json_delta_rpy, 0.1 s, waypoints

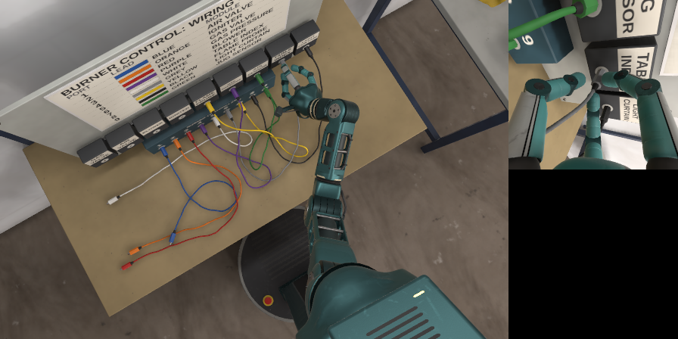R 590 -243 170, 94 -7 -33, 21 -65 73, 24, tips 0 -20 153, 18 11 152, -17 10 152. Base. Camera 269 62 1281, 11 -6 -99, -51 -86 0

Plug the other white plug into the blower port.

{"arm": {"position": {"x": -32.7, "y": 28.2, "z": 36.1}, "thumb": {"thumb_x": 0.0, "thumb_y": -0.1, "thumb_z": 0.1}, "index": {"index_x": -0.7, "index_y": 0.2, "index_z": 0.0}, "middle": {"middle_x": 0.1, "middle_y": 0.6, "middle_z": 0.1}}, "base": {"forward": 0.1, "left": 0.0, "turn_left": 0.0}}
